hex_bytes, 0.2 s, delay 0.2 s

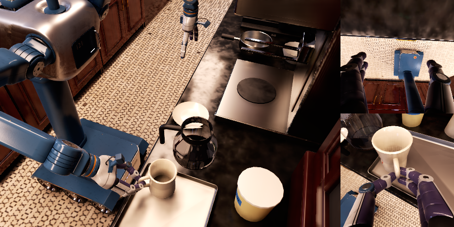R -89 718 409, 73 68 10, 14 0 -99, 1, tips 0 -10 144, 12 8 146, -12 8 146. L 85 659 1043, 0 100 0, -37 0 -93, 126, tips 0 75 145, 12 -74 147, -12 -74 147. Camera 785, 1 72 69, 100 -1 0

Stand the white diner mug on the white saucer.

8717FB797800800800FFF8008008008007F07EF800800800800800800800800800000800800800800800800800800800
